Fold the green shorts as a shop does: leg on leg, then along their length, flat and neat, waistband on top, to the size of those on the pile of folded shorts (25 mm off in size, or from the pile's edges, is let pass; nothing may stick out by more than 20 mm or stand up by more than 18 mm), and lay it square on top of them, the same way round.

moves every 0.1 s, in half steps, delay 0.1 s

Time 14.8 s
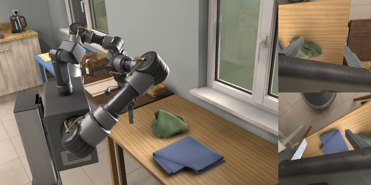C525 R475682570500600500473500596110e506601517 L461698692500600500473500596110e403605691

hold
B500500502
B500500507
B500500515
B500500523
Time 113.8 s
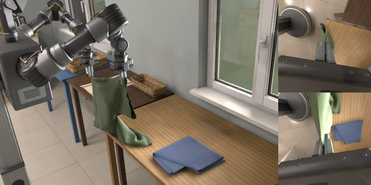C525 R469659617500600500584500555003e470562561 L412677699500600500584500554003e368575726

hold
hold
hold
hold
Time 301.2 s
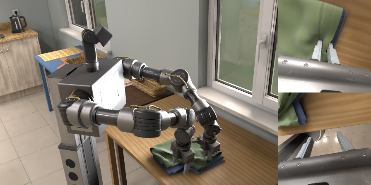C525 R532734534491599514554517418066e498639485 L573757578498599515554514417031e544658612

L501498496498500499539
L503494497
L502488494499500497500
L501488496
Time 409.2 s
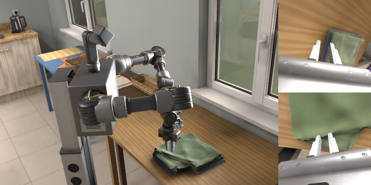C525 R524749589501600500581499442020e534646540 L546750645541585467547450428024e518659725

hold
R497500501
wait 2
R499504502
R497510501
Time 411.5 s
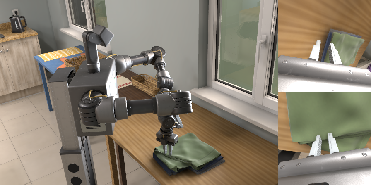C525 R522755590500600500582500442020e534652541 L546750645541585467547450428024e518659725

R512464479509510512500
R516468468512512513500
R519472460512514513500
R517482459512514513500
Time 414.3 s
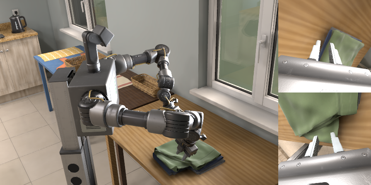C525 R538744569477591534551541425034e525651498 L543747641537590478564458435024e527652711

R529494519495502496500 L486486476510470514500
R532494522495502496500 L484488475510470514500
R534496523495502496500 L483490477509468516500
R538498525495502496500 L483494477509468516500
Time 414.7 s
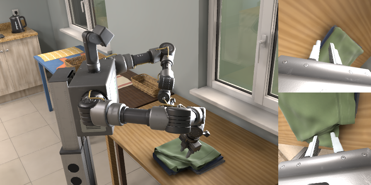C525 R543743572479593531551538423034e527650503 L541745637532594488577467446024e533647698

R539498527493502495500 L482496474507466515500
R541500528493500495500 L480500473503464516500e511484434
R544500531493500495500 L479500471500462517500
R549500535491500495500 L479502469498460516500
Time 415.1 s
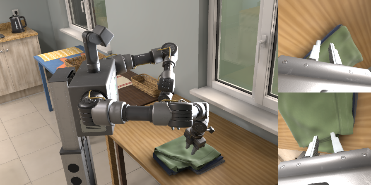C525 R552743578482595527552533421034e531649514 L537744632522597499592479468024e536642681

R554502539491500495500 L478504466496460516500
R555502541491500495500 L479506469496460516500
R557504542492500493500 L479506469496460516500
R555502541492500493500 L478506468496460516500
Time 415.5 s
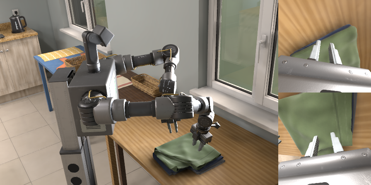C525 R561743585484596522553527419034e533649526 L533745626513599501599487491024e537643676

R550504538494500493500 L479506471495460513500
R547504534493500495500 L480506473495460513500
R541506528493500495500 L480506478496462511500
R535506526493500495500 L482508479497466509500
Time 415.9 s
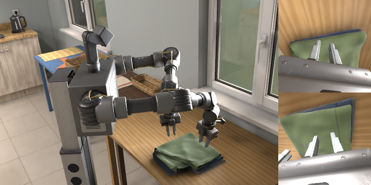C525 R572744593488598517554521418034e533651546 L529746620503600501598497522024e538647672

R530510522493502495500 L483510481498470506500
R529514519495502496500 L485512484499472502500e501510481
R528518517495500496500 L486514486500474500500
R524522515 L488514487500474500500
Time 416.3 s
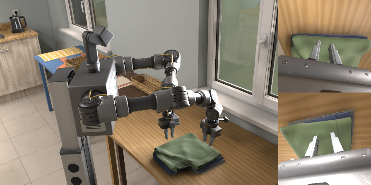C525 R578747597490599514554517417034e531655558 L526748617500600500591500540024e538650668

R519524511497500497500 L491516490500474500500
R514522507497500497500 L494516493500476500500
R507520505 L497518497500484500500
R503520503499500497500 L496518499
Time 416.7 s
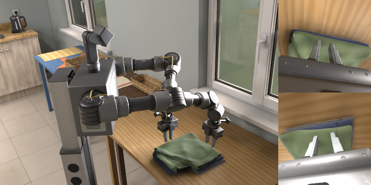C525 R581750599492599512554515417034e529660565 L525751616500600500585500553024e538652667

R501520503 L498518499
R502520501 L498518499
R501518498 L498518499
R500518500 L500518500
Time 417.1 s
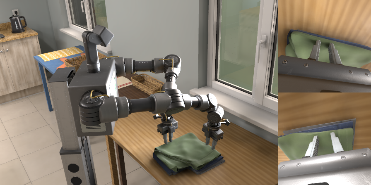C525 R581755599492599512554514417034e528665568 L524755615500600500584500555024e538657666

R500516500 L500516500
R500514500 L500514500
R500510500 L500512500
R500508500
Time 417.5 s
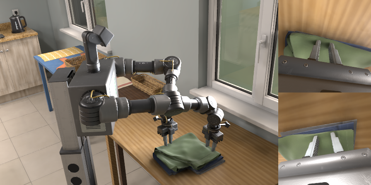C525 R581757599493599512554514417034e527667568 L524758615500600500584500555024e538658666

L500506500500500500503
L500504500500500500503
L500502500500500500503
hold
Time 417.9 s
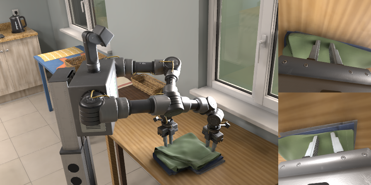C525 R581758599493599512554514417034e527667569 L524758615500600500584500555027e538659666

L500502500500500500497
hold
hold
R498500499 L498498499
R500496500 L498494499
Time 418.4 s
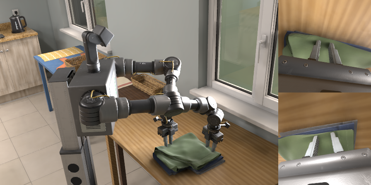C525 R581758599493599512554514417034e527667569 L525758615500600500584500555024e538659666

R500490500 L500488500
R498482499 L500482500500500500503
R499476497 L499480502
R499470497 L501478503
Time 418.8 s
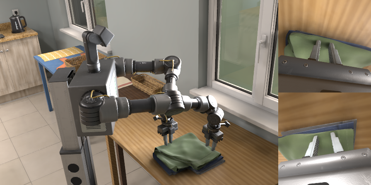C525 R581756599492599512554514417034e528666568 L524756615500600500584500555024e538658667

R500464494502500501500 L505478504500500500497
R500460487503500503500 L511478506
R502454471507500505500 L524480515
R500452453509500505500 L540482523e500474530
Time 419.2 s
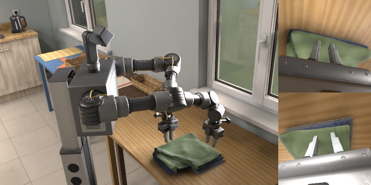C525 R581747596491599514554516418034e530657562 L527751617500600500584500555024e538653669

R499452440510500508500 L551490529
R496456435512500509500 L551500529
R494464430514500509500 L547512530
R492468429514500509500 L541518528500500500503
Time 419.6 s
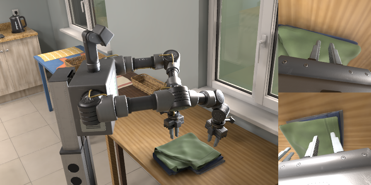C525 R581740586487597520553524419034e533651550 L535750622500600500584500555024e538651674

R490476435512500509500 L526520516
R492482442510500508500 L512520507500500500500
R493488450508500507500 L502520501
R495490456509500505500 L500520500
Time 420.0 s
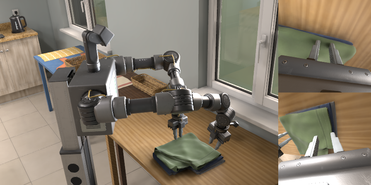C525 R579735572482594528551534421034e534647532 L540755625500600500584500555027e537654677

R494492464507500505500 L500518500500500500497
R495494473507500505500 L499518502
R496496482 L499514502
R498498489503500503500 L499510502500500500490
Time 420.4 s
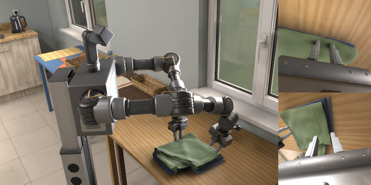C525 R578734567479592532551538423034e533646527 L540758625500600500584500555024e537656677

L500506500
L500504500500500500509
hold
hold
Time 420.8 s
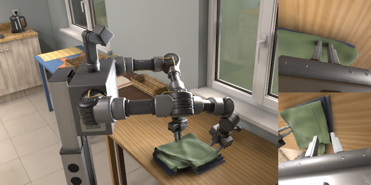C525 R578734566478592533550539423034e533646526 L540758625500600500584500555017e537657677

hold
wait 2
L500500500
L500494500
L500488500
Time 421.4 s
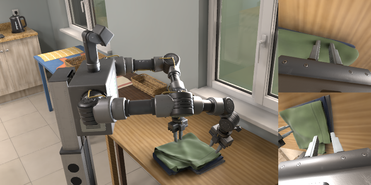C525 R578734566478592533550539423034e533646526 L540758625500600500584500555025e537657677

L500482500
L500476500
L502474501
L512472507
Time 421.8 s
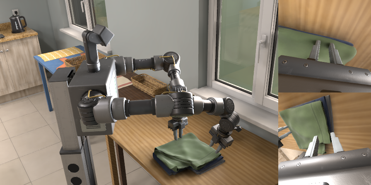C525 R578734566478592533550539423034e533646526 L540754625500600500584500555026e537654677

Re501500498 L527472514e498470512
L542476524
L553486530
L558500534
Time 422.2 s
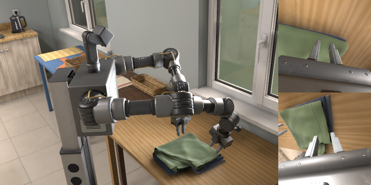C525 R578734566478592533550539423034e533646526 L546750628500600500584500555026e537650679

L556514533
L538522525
L519522511
L506522502
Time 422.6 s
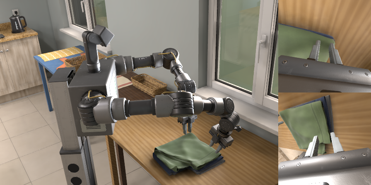C525 R578734566478592533550539423034e533646526 L555752634499600500584501555026e537651682

L502522501
L500522500
R500500500 L500522500
L500518500
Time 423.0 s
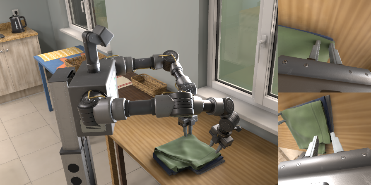C525 R578734566478592533550539423034e533646526 L555756634500600500584500555026e537654682

L500514500
hold
hold
hold
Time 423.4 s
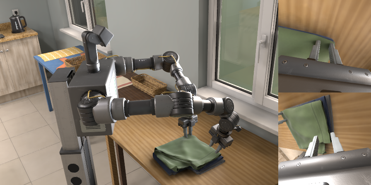C525 R578734566478592533550539423034e533646526 L555758634500600500584500555025e537656682

L498498499
L498488499
L500478500
L500472500e501472503
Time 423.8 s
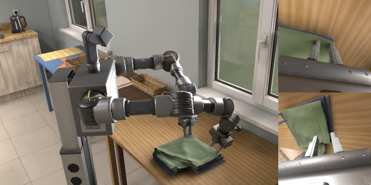C525 R578734566478592533550539423034e533646526 L555756634500600500584500555026e537654682

L500468500
L498472499
L499482502
hold
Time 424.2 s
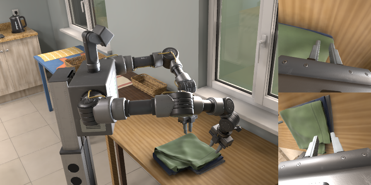C525 R578734566478592533550539423034e533646526 L555750634500600500584500555026e537650683

hold
hold
hold
R499498496500500500540 L494494504497500497540
R498496489500500500540 L490486511491500495540
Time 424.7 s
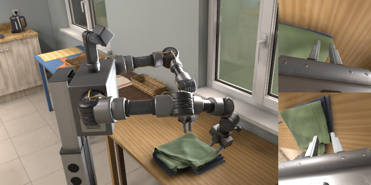C525 R578734566478592533550539423034e533646526 L555750634500600500584500555026e536649683

R498492482500500500540 L483476524484500490540
R495488479501500498540 L478472530480500486540
R494486475500500500540 L472470536476500485540
R495486473500500500540 L467474537476500485540e458494610
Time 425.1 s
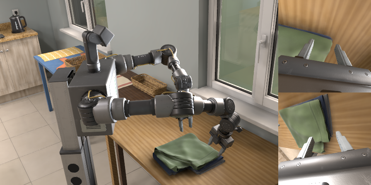C525 R578733563479592533550539423069e533645523 L553747638506599491584500555067e534648695

R498488470 L467482539474500484529e449502611
R498488470 L465490538474500484500e440516610
R494490470 L462498539474500484500
R498484471 L463494537474500484500
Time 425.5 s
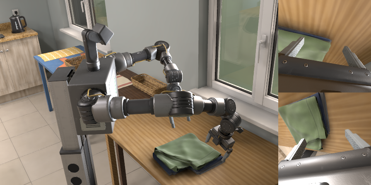C525 R577730556479592533550539423109e531642518 L545743646518595473584500555110e521650722

R496486469498500499500 L460496539474500484500
R496488471 L460496539474500484500
R496488469498500499500 L460498541474500484500
R498488470 L460498541474500484500
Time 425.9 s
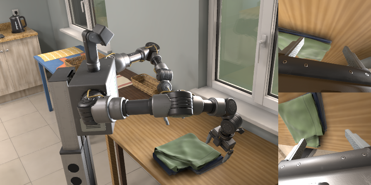C525 R577728551479592532551539423109e531640515 L539742652527587459584500555110e507656737

R498488470 L460502539474500484500
R497488473498500499500 L464504536476500485500
R499492478 L470506529481500487500
R500494483 L477504521486500491500
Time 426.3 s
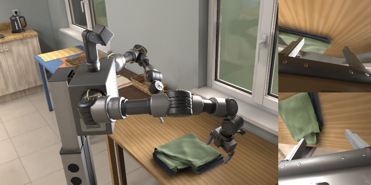C525 R576725545479593531551538422109e529637511 L530742661536575444584500555110e482663753

L488502510
hold
hold
hold
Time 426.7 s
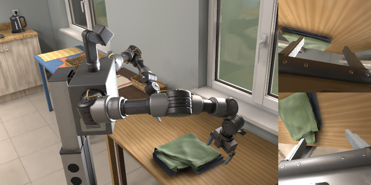C525 R576724543479593531551537422109e529637511 L528743663538571441584500555110e478663755

hold
hold
hold
hold
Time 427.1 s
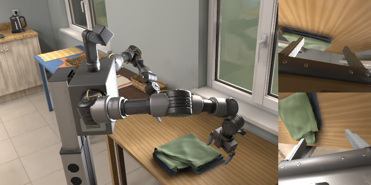C525 R576724544479593531551537422109e529637511 L528743663538571441584500555110e478663755

hold
hold
hold
hold
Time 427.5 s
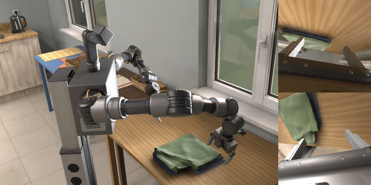C525 R576725544479593531551537422109e529637511 L528743663538571441584500555110e478663755

done
